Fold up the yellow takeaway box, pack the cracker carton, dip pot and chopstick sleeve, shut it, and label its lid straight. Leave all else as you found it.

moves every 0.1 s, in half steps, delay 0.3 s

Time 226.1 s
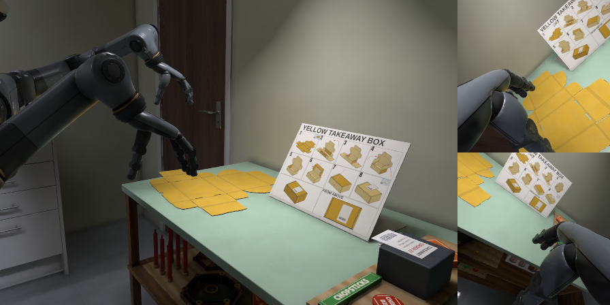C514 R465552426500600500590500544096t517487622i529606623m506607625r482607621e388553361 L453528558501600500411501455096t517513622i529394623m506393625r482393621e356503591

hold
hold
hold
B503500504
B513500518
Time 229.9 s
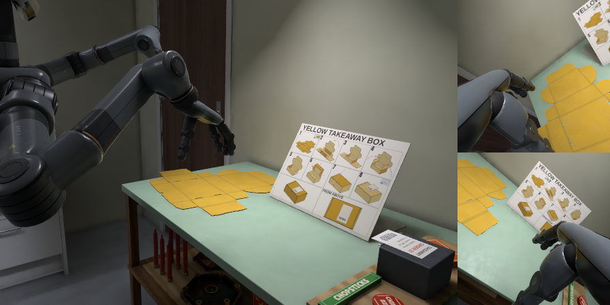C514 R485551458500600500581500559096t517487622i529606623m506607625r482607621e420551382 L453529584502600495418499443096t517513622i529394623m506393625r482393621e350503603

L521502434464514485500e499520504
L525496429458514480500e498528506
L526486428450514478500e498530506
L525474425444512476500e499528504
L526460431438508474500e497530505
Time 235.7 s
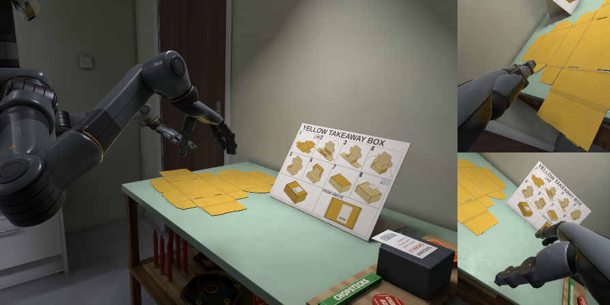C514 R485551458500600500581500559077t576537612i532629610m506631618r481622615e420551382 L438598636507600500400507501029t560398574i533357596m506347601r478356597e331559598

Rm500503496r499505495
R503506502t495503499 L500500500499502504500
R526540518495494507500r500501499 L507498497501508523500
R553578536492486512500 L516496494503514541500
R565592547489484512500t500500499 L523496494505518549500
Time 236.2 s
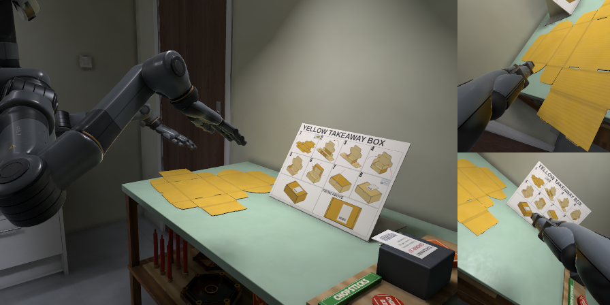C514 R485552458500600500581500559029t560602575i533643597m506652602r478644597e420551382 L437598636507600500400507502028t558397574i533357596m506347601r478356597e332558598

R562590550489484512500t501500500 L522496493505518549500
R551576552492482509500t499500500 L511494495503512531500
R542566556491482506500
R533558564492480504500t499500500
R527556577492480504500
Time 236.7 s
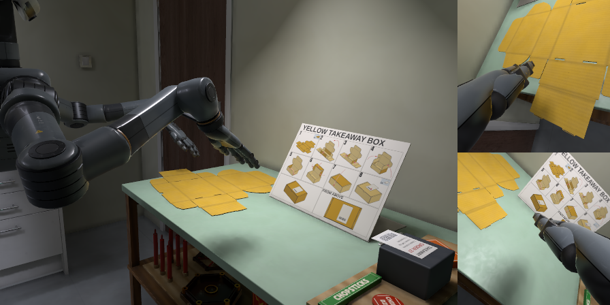C514 R498572469490599491572514568028t559603574i533643597m506653601r478644597e435542387 L441597635470595504406470515028t558397574i533357596m506347601r478356596e354547599

R521554590494480505500
R515550601494478505500
R503544612493476503500
R493538622494474501500
R485532631494474501500
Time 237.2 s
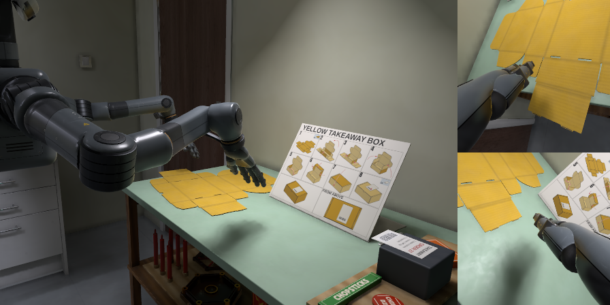C514 R506587488486597480557524578028t558603574i533643597m506653601r478644597e451546407 L440596635469595504406469515028t558397574i533357596m506347601r478356596e354547599

R483526627494476501500
R488514581497484501500
R493504531
hold
R501498496 L501496496
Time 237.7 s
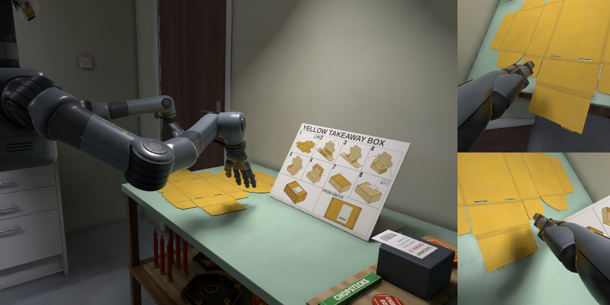C514 R504596519487595471538531587028t558603574i533643597m506653601r478644597e460553434 L440597635469595504406469515028t558397574i533357596m506347601r478356596e353547599

hold
hold
R499500504 L499502504
hold
hold
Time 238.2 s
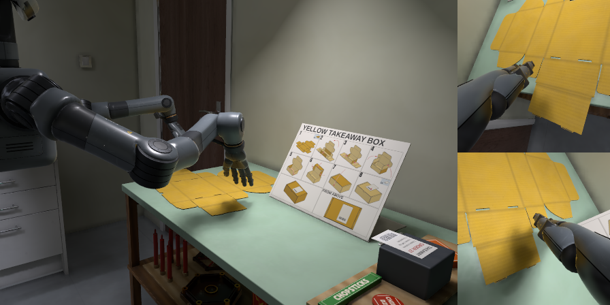C514 R504596520488595472537531587028t558603574i533643597m506653601r478644597e459553434 L440596634469595504406469515028t558397574i533357596m506347601r478356596e354547599

hold
hold
R498532499 L497532501
R496560499 L496560499503500499500
R494562498499498502500 L498562499
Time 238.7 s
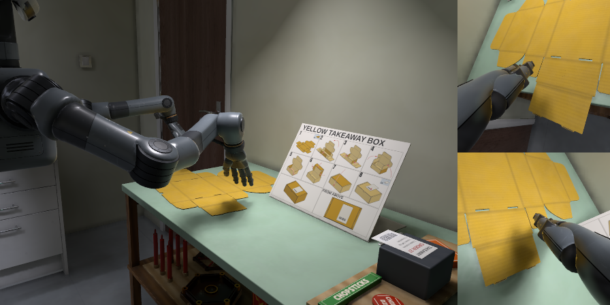C514 R504597521488595472538530588028t558603574i533643597m506653601r478644597e460553434 L440597635469595504406469515028t558397574i533357596m506347601r478356596e354547598

R497544501 L500544500
R498530499 L498530499
R498520499 L498522499
R498510499
R500504500 L500504500
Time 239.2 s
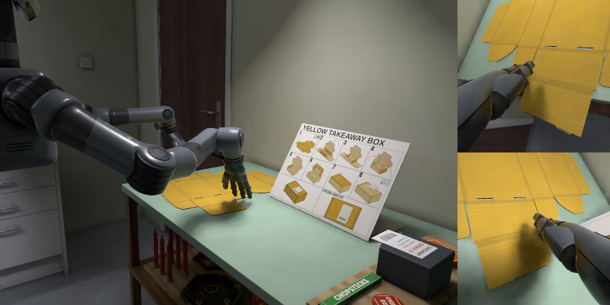C514 R503609521487595471537531588028t558603574i533643597m506653601r478644597e457558435 L440609635469595505406469515028t558397574i533357596m506347601r478356596e354552596

hold
Rm500500501
hold
hold
Rm500500499 L500498500
R499502497m500500499 L501498498
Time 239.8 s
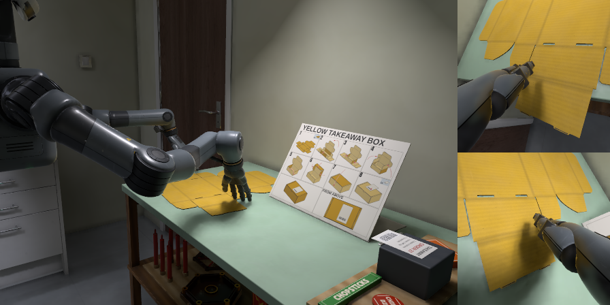C514 R503611521488595472537531588029t558603574i533643597m506654601r478644597e457558435 L439611635469595506406469515028t558397574i533357596m506347601r478356596e354552596

L501498498
Rm500498502
hold
hold
Rm500498503
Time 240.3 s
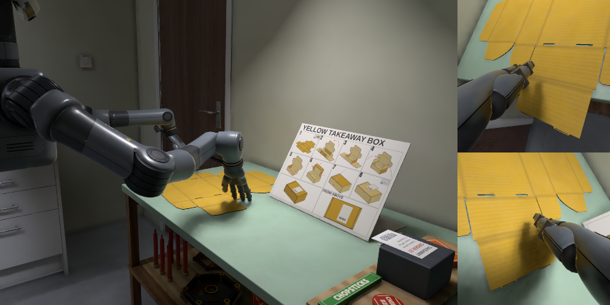C514 R503611520488595472537531588029t558603574i533643597m506653600r478644597e457558434 L440611635469595506406469515028t558397574i533357596m506347601r478356596e354552596

R498502499 L500502500
Rm500498503 L500504500
R500504500 L500504500
L500504500
Rm500498502 L500504500
Rm500499501
Rm500498501
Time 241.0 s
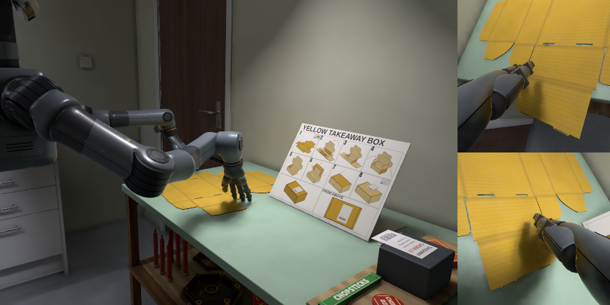C514 R503611520488595472537530588029t558603574i533643597m506653601r478644597e457558434 L440611635469595506406469515028t558397574i533357596m506347601r478356596e354553596

Rm500498502
hold
Rm500497504
Rm500497503 L500502500
Rm500497503
L500504500
Rm500497504 L500504500
L500504500
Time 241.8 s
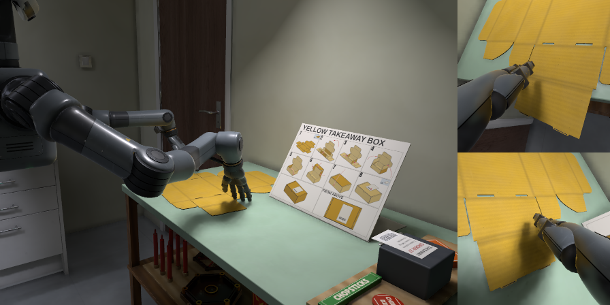C514 R503611520488595472537530588028t558603574i533643597m506653601r478644597e457558434 L439612635469595506406469515028t558397574i533357596m506347601r478356596e354553596

R498504499m500497503 L501504498
hold
Lm500500501
Rm500497504
hold
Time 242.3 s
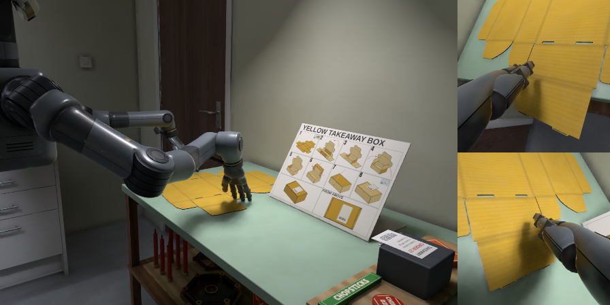C514 R503611520488595472537530588028t558603574i533643597m506653601r478644597e457558434 L440613634469595506406469515028t558397574i533357596m506347601r478356596e354553596

hold
Lm500501501
L500504500
Rm500497503
hold
Lm500501501
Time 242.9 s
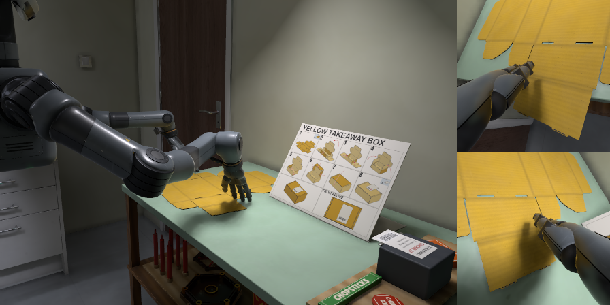C514 R503611520488595472537530588028t558603574i533643597m506653602r478644597e457558434 L440613634470595506406469515028t558397574i533357596m506347601r478356596e354553596

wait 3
R497502498 L496502499499500502500m500502502
R489500495 L485502494
R482502490496500502500 L473502486498498503500
R475502487 L462502478
R469502478496498502500 L452502467499498502500
R463504465496496502500 L443504456501494503500
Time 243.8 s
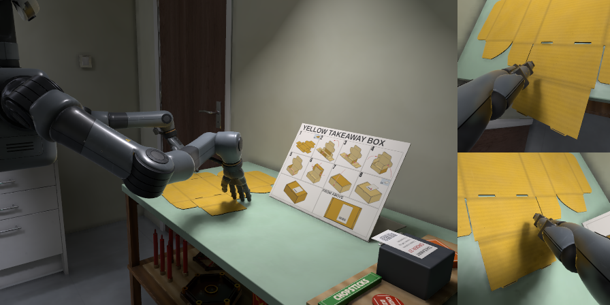C514 R501611520488595472537530588028t558603574i533643597m506653602r478644597e456559433 L438613633470595505406470515028t558397574i533357596m506346600r478356596e350555596

R459504457498494503500 L440504446501494503500m500503503
R456504450498492503500m500497504 L437502444499494502500m500503504
R456504450498490503500 L438502445498494503500
R459504454498492503500 L442504447498494503500m500503504
R457504456496492502500m500497504 L443504449498494503500
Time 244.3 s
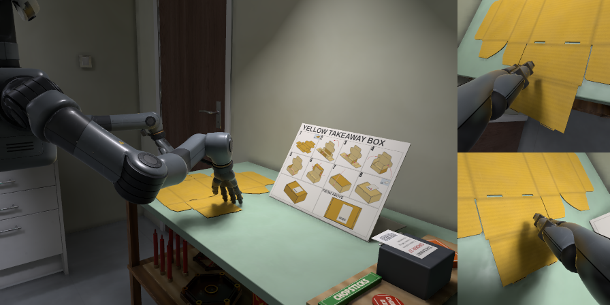C514 R493611512489595471534531589029t558603574i533643597m506653601r478644597e453559421 L424613623470595504405470511028t558397574i533357596m506347600r478356596e329559597

R456504455496494502500m500496504 L442504450499494504500
R454504454498494503500m500495505 L439504448499494504500
R454504454498494503500 L438504445
R456504458 L440506446498496503500
R462504464 L445506450
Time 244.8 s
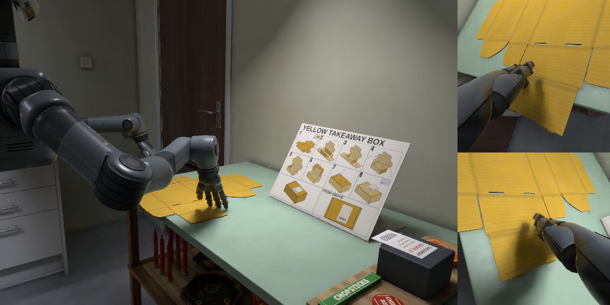C514 R481611499492595471528530591029t558603574i533643597m506654601r478644597e447555407 L407613608470595502405470504029t558397574i533357596m506346601r478356596e311560595

R467504470 L454504458m500504504
R474504475 L462504467498500506500
R483504483m500496505 L474504477m500504505
R491504492 L488504489499500504500m500505505
hold
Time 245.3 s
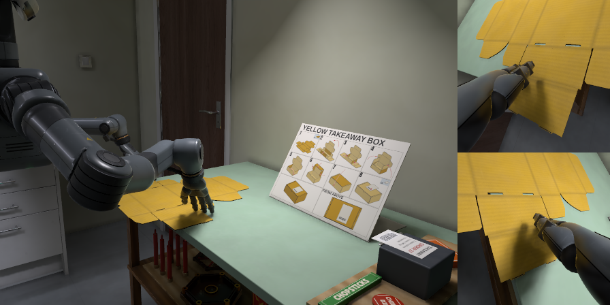C514 R472611491492595471526530592029t558603574i533643597m506653601r478644597e442551397 L395613596471596501404471503028t558397574i533357596m506346601r478356596e297557591

L498506499
Lm500505505
R501490503 L501488503m500506506
R505466511 L505456511498502506500m500505506
R504460515502492501500m500497503 L512444525499504504500
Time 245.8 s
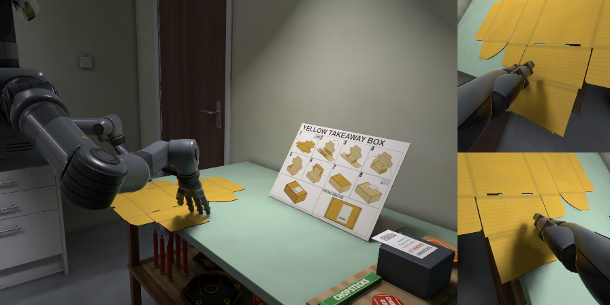C514 R470611489492595471526530592029t558603574i533643597m506654601r478644597e441550396 L393613594470595501405470502028t558397574i533357596m506347600r478356596e295556590

R497480515513480499500m500501498 L516462540499506497500m500497498
R489502509526464498500m500503496 L512490567497512483500m500496496
R482514505538450497500 L505506601495520465500
R480520508544446499500m500502498 L507518617494526452500
R477524516542448502500 L518528612492528448500
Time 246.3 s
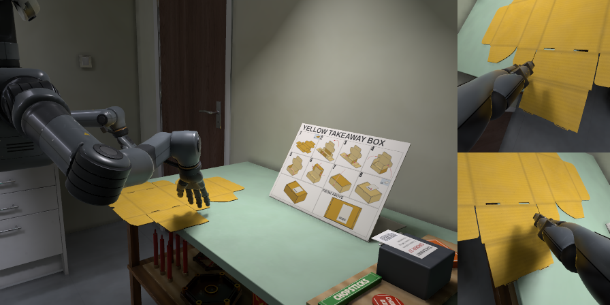C514 R470606493495597476516525595027t558603574i533643597m506650604r478644597e441548395 L396605601471596501405471506027t558397574i533357596m506349604r478356596e297553593

R463532533539450507500e485546511 L538536589491530453500
R443542558538452512500 L559544563491530460500
R431548571534456514500 L572554540490528469500
R432546570528464512500 L576560528491528474500
R439544560522470510500 L568554521493524478500
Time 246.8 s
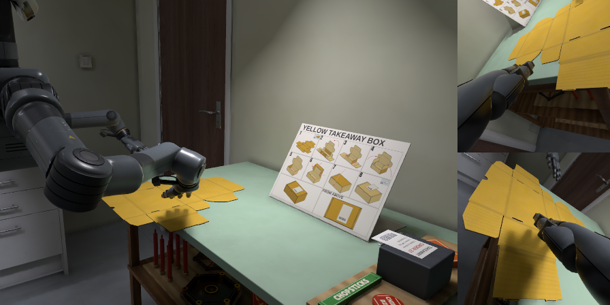C514 R460614501493599515465484592028t558603574i533643597m506653601r478644597e436556395 L405613628515599493407516534028t558397574i533357596m506347602r478356596e305562592

R458544539514480507500 L541534511496514488500
R479542520507492505500
R491536506
R497526501 L496498499
R499516497500500500500i500498502 L500500500500500500500
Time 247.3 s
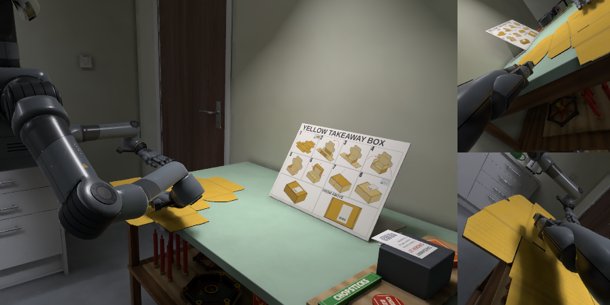C514 R447625515480594529447465578028t558603574i533643597m506653601r478644597e434570407 L419624632528594483418533548028t558397574i533357596m506347602r478356596e328566593

hold
Ri500498502m500498503
Ri500498501m500497504r500498502
R501506498498500496500i500498502r500498503
R504504501504500488500m500497503
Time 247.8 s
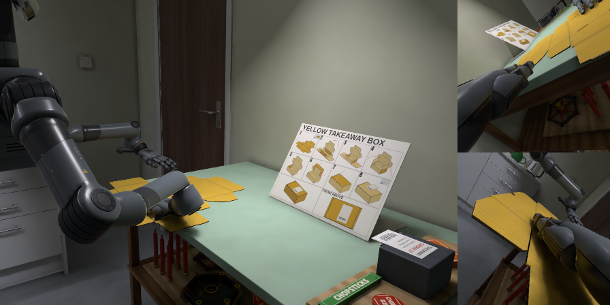C514 R447629516479593531448463577030t558603574i534644595m506655599r478646595e433572408 L419623632528595483418532548028t558397574i533357596m506347602r478356596e328567593

R506504502509500480500r500497503
R506504502511500476500i500497503m500496504
R506504502513500475500t502499500m500496505
R506504502513500475500i500497504
R506504502513500475500t503499500r500499501
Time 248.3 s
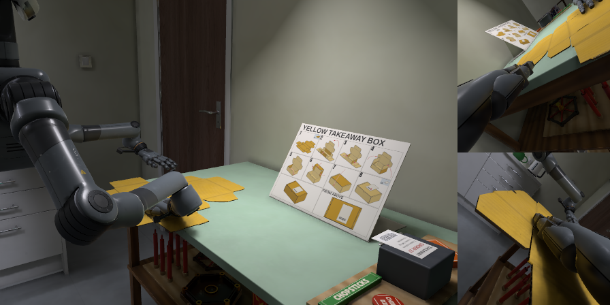C514 R448628516489592538444463574029t558603574i534644594m506654600r478643598e431572406 L419623632528595483418532548028t558397574i533357596m506347602r478356596e328567593

R506504502513500475500t504499500r500501499 L500500500
R507504505513500475500i499496504m500496504 L506502495498502499500
R508504503513500475500t501500500i499496504 L537512472497510493500
R506504502512500476500t498501501i499496504 L566520446495518489500
R504506501506500485500t497501501i499496505 L579518431496520492500
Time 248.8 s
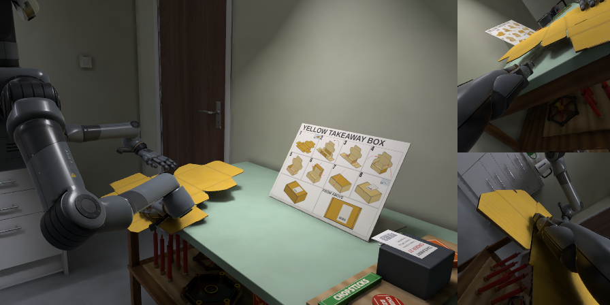C514 R450628518505587550437464569030t560603574i533644595m506653601r478643598e426573402 L419623632528595483418533548028t558397574i533357596m506347602r478356596e328567593

L578508425498518496500
Rt497501500 L575504420498518499500
L571502418500516500500
L571500418500512500500
Rt501500500m500498503 L571500418500510500500
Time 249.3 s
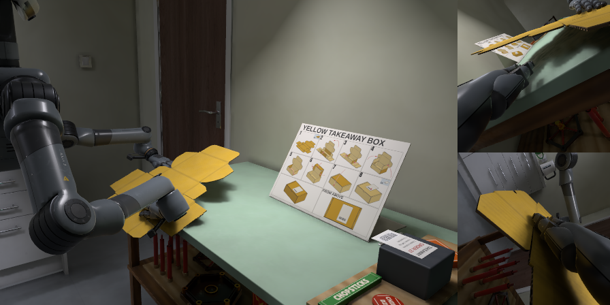C514 R451627519515581557433465566028t559603574i533643596m506652602r478644597e423574401 L437627615530592475429539559028t558397574i533357596m506347602r478356596e344569588

L570500417500508500500e541502480
R502508497494502498500 L560500424500506500500e534500482
R499508494486500510500t501500500m500498502 L536498455e521502488
R496510495477500523500i499495505 L512500486e506502495
R495510494473500528500t501500500
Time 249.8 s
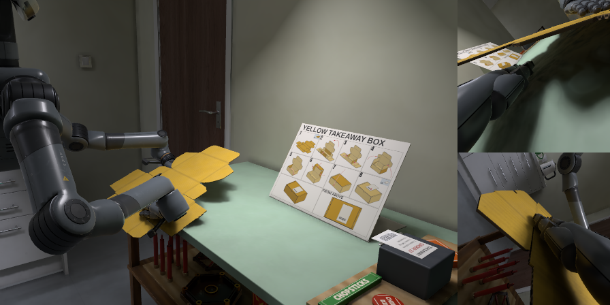C514 R451627519515581557433465566028t558603574i533643596m506653602r478644597e423574401 L455627593527592472435539566028t558397574i533357596m506347602r478356596e356570583

R494512491472500529500t501500500
R495514489472502529500t499501500i499496504
R495518489472502529500i499496504
R494522491470502530500r500498503
R497524491471502528500t497501500i499496504m500495506r501496506
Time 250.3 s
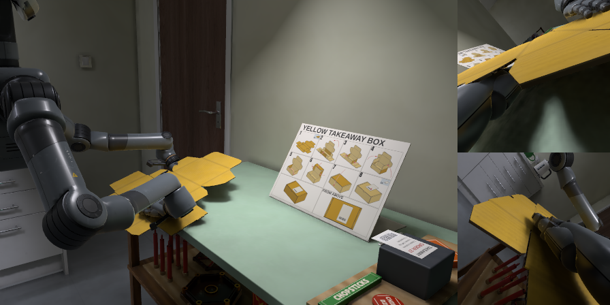C514 R448628517491591541443462572029t560603574i533641597m506654600r478647594e430573405 L458627589527592472436539566028t558397574i533357596m506347602r478356596e356570582

R500522493477504516500t499500500m500494507r501493509
Rm500493508r501493509
Ri499497504m500492509r501493510
Rm500491510r501491512
Ri500497504r501490514 L502498497500502500500
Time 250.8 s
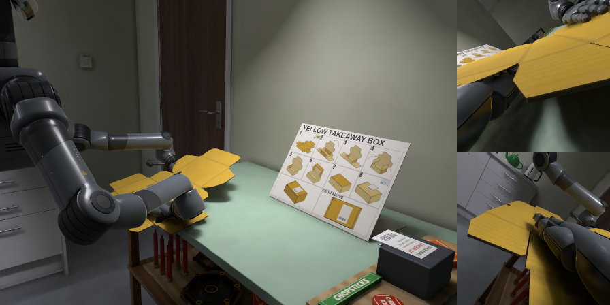C514 R445629515473591531450459577029t557603574i533641598m506656597r477651588e433573409 L458627589527592472436539566028t558397574i533357596m506347602r478356596e357570582

R504524498i500498503 L498486479497504498500
R504530498i500498502m500490511r501488514 L495474458495506497500
Ri500498502r502486516 L493472444497508498500
R503526495i500498502m500489512r502486516 L490478430498506499500
Rm500489512r502486515 L482484427503506502500
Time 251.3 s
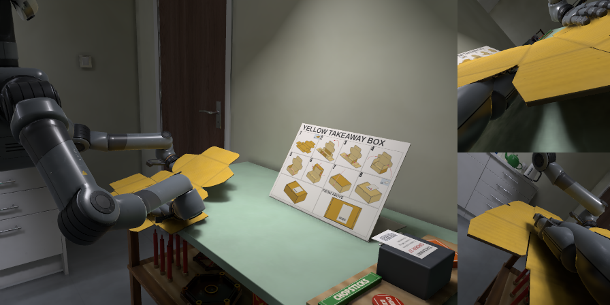C514 R445630515473591532450458576030t558603574i533642597m506656597r477651588e433574409 L458624587528591470438541566028t558397574i533357596m506347602r478356596e354571582

Rm500489512r502487514 L471488433511504505500
Rm500489512r502487514 L457496446520500506500
R502526497r502487514 L443502466525496505500t502500500
R501526498i500498502m500488512r502485514 L439514472528498505500
Ri500497503 L446520473527500504500t506502499
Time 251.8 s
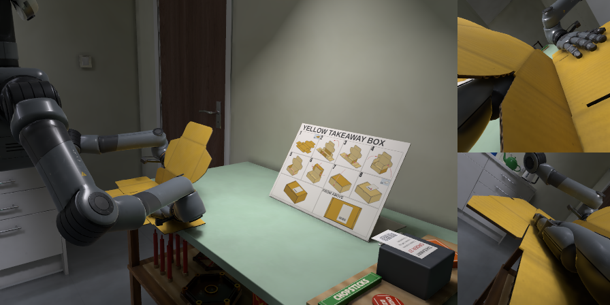C514 R446630515472590533451457576029t558603574i533643596m506654600r478646595e432574409 L451618571526592470441540570027t554396574i533357596m506347602r478356596e342577581

Ri500498502r502485514 L469518478518502503500t508502500e461500504
L491510492t510503499e485496507
Ri500498500 Lt509503500e496498502
Ri500499499 Lt511504500
Ri500499499r502486514 L497510501t512504500
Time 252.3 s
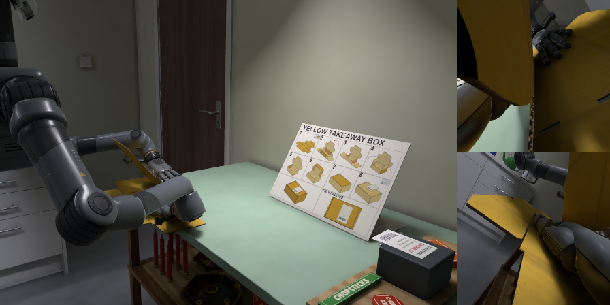C514 R446629515472590534451456576028t558603574i533642597m506653601r478644597e432574409 L440619566524596486439526575026t551395574i533357596m506347602r478356596e329577583

Ri500499499 L497516501
Ri500501498 L497520501t514505500
Ri500499501m500488512 L497524501t512505500
R502528497i500499502 L497528501t513505500
Ri500500502 L497530501t514506500
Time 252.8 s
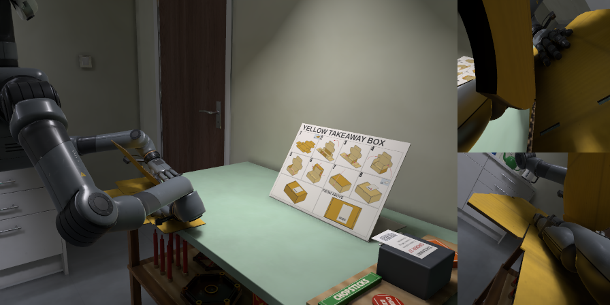C514 R446630515473590534451457576029t558603574i533643594m506654600r478645596e432574409 L440620566524596485438526574026t553395574i533357596m506347602r478356596e329578583

Ri500500502m500487512 L496530502506502502500t515506500
Ri500499502r502484515 L496530502
Rm500487513 L496532502t516507500
Ri500498502m500486513 L496534502
Ri500498502m500486513r502483515
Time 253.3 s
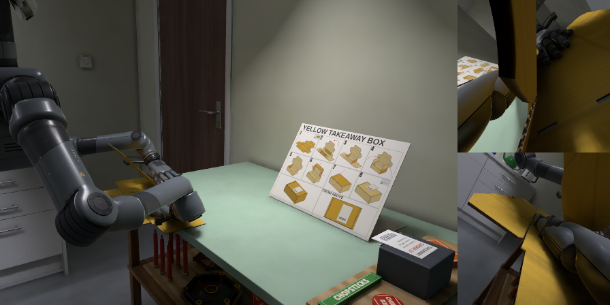C514 R446630515473590534451457576029t558603574i533644595m506654600r478646596e432574409 L441621566524596483438529573026t555395574i533357596m506347602r478356596e330578582

Ri500498503m500487513 L495534504t515508501
Rm500486514r502483515 L495534504t516508501
L495534504t514507501
L493536503t515507501
Ri500499501 L493536503
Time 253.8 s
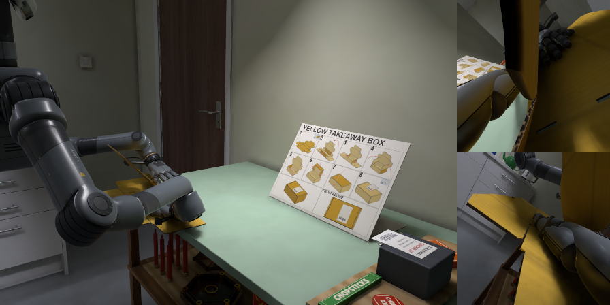C514 R446630515473590534451457576029t558603574i533643596m506653601r478645596e432574409 L441621566524595482438529573027t556396573i533357596m506347602r478356596e330578582

Rr502483515
L495534504t514508501
Ri500498502r502483516 L495534504
L495536504t516509501
Lt518510502
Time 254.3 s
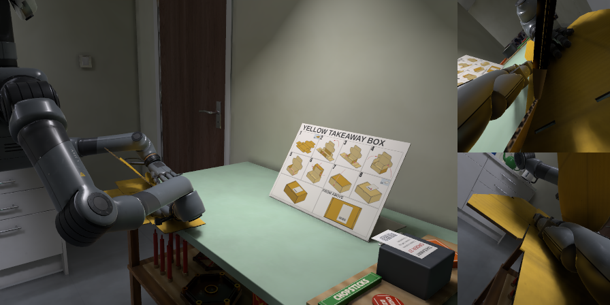C514 R446629515473590534451457576029t558603574i533643596m506653601r478644596e432574409 L441622566524595482438529573027t557397573i533357596m506347602r478356596e330578582

Lt512506502
Lt512506502
L493538503t510506502
Lt509505502
Rm500487513 Lt508504502
Lt508504502
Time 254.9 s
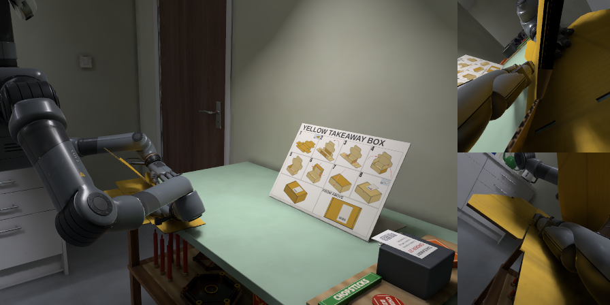C514 R446629515473590534451457576028t558603574i533643596m506653602r478644597e432574409 L441622566523595481438530573029t557398573i533357596m506347602r478356596e330578582

Lt507503502
Rm500487512 Lt511505502
Rm500488511 Lt506502502
Rr502482515 L495534504t509503501
Rm500487512 L495536504t507503501
Lt506502501
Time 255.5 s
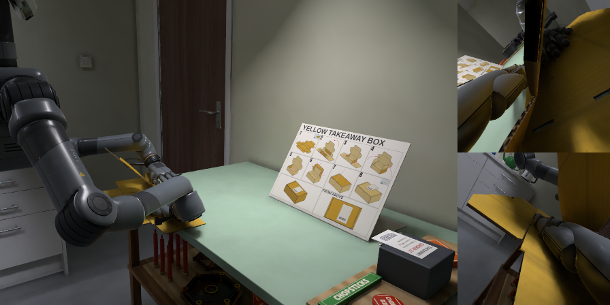C514 R446629515473590534451457576028t558603574i533643596m506653602r478644597e432574409 L441623566524595482438529573027t553396574i533357596m506347602r478356596e330578582

L498534503t506502501
Rr502482516 L498534503t507502501
L498532503
L496534502t509502501
Ri500499501m500488512
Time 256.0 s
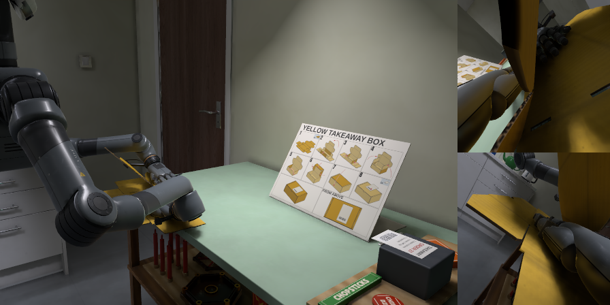C514 R446629515473590534451457576028t558603574i533642597m506652602r478644597e432574409 L441624566524596483439529573025t546394574i533357596m506347602r478356596e330579581

Rr502483516 L496534502
L496536502t510503500
hold
Rr502483515 Lt511503500
L496536502t512503501
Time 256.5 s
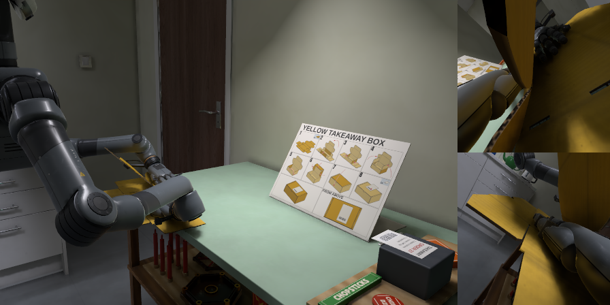C514 R446629515473590534451457576028t558603574i533643596m506653601r478645597e432574409 L441624566524595482439529573024t545393574i533357596m506347602r478356596e330579581

hold
Ri500499502r502482515 L496536502
Lt512504501
L496538502t513504501
Ri500498503r502482516
Ri499497503 Lt513504501
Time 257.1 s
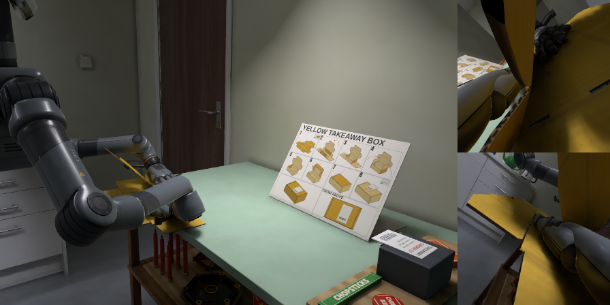C514 R446629515473590534451457576028t558603574i533643596m506653601r478644597e432574409 L441624566524595482438530573024t545393573i533357596m506347602r478356596e330579581

Ri499496504 L493536503
Ri499496505 Lt514505501
R503532495478500497500i500500499m500488511 L495538504
Rr502483515
L493538503
